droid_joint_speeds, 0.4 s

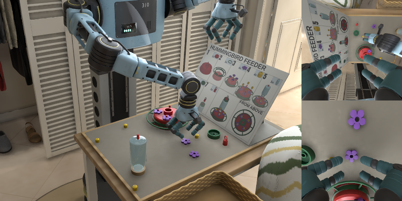R joints 77 9 -106 74 -98 69 -12, 467 -1 37, 0 0 -100, -17 -99 0, 32, tips 19 -25 109, 19 24 109, -19 24 110, -19 -24 109. L joints 119 42 -98 101 -66 98 -31, 446 157 378, 0 0 -100, 0 -100 0, 45, tips 19 31 115, 19 -31 115, -19 -31 115, -19 31 115. Torso joints 728. Base. Camera 1225 -672 711, -73 50 -46, 55 83 1

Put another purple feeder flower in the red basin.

[-0.07, -0.04, -0.03, -0.09, -0.03, -0.06, -0.02, 0.71, 0.000, 0.000, 0.000, 0.000, 0.000, 0.000, 0.000, 0.000, 0.000, 0.000, 0.000, 0.000, 0.00, 0.00, 0.00, 0.00, 0.00, 0.00, 0.00, 0.59, 0.000, 0.000, 0.000, 0.000, 0.000, 0.000, 0.000, 0.000, 0.000, 0.000, 0.000, 0.000, 0.000, 0.000, 0.000, 0.000]
